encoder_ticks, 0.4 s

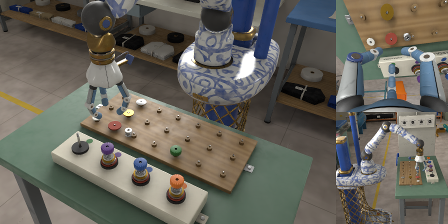R joints -7 34 -25 90 15 59 -73, 556 -95 979, 1 -1 -100, 62 78 0, 47, tips 0 -32 147, 28 16 146, -27 16 146. Torso joints 542. Base. Camera 1065 374 1498, -69 -38 -62, -50 87 2
1969,2434,1764,3069,2223,2722,1212,47,0,-32,147,28,16,146,-27,16,146,542,0,0,2048

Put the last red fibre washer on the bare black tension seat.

1980,2429,1788,3142,2216,2654,1140,48,0,-32,147,28,16,146,-27,16,147,542,0,0,2048
